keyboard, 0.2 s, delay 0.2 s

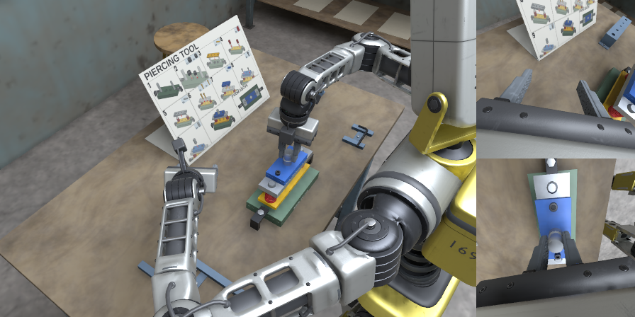R 129 725 689, 0 100 0, 89 0 -45, 24. L -99 720 635, 3 57 82, 100 0 -4, 76. Base. Camera 879, 0 73 68, 100 0 0

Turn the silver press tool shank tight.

R> z15
